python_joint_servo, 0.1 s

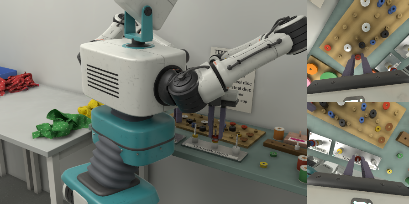R joints 125 33 -122 130 -74 64 -122, 317 -125 60, 0 0 -100, 46 -89 0, 24. L joints 112 34 -118 118 -80 69 -130, 379 130 29, 0 0 -100, -46 -89 0, 24. Torso joints 316. Base. Camera -616 -873 585, 62 72 -33, 76 -65 0
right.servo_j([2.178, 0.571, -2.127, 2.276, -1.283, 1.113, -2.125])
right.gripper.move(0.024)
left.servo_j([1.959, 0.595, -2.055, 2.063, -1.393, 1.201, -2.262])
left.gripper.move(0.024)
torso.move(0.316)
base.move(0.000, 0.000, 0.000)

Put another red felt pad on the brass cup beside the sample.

right.servo_j([2.176, 0.570, -2.129, 2.276, -1.286, 1.110, -2.122])
right.gripper.move(0.039)
left.servo_j([1.959, 0.596, -2.055, 2.062, -1.393, 1.201, -2.258])
left.gripper.move(0.018)
